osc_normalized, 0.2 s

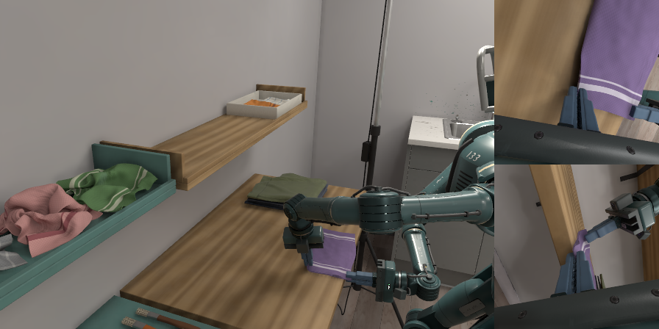R 383 172 802, 99 13 -6, 6 -1 100, 3. L 508 179 825, -12 -29 -95, -97 -17 18, 3. Base. Camera 243 1227 1509, 38 -86 -33, -91 -41 1

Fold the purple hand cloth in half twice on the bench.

[0.000, -0.003, 0.022, 0.034, 0.003, -0.008, 1.00, -0.001, 0.000, 0.016, 0.007, -0.002, 0.014, 0.90, 0.000, 0.000, 0.000]
